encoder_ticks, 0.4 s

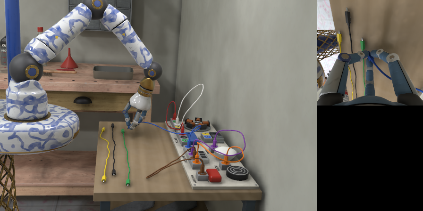R joints -47 44 -24 103 35 57 16, 394 243 40, -31 8 -95, 92 -23 -32, 8, tips 0 -12 145, 10 4 146, -12 6 146. Torso joints 530. Base. Camera 665 -1264 562, -10 96 -27, 99 13 6
1518,2548,1776,3216,2442,2695,2235,8,0,-12,145,10,4,146,-12,6,146,530,0,0,2048

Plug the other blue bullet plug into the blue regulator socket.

1434,2453,1712,3236,2347,2652,2294,0,0,-1,138,-9,-5,134,7,-4,134,530,0,0,2048
